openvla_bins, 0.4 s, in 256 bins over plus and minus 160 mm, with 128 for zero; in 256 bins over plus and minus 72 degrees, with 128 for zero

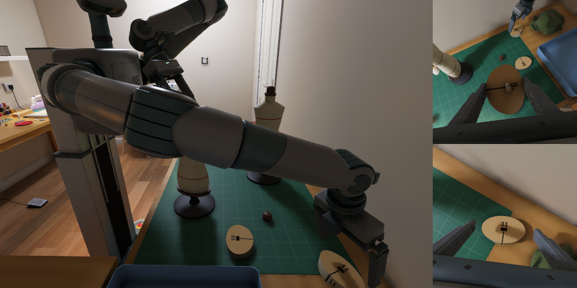R 313 269 514, 29 84 46, 34 37 -87, 128. L -85 -105 665, 53 84 13, -38 36 -85, 78. Base. Camera 528, -2 -92 -40

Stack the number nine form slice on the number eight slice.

128 128 128 128 128 128 255 129 179 151 128 128 128 136 128 128 128
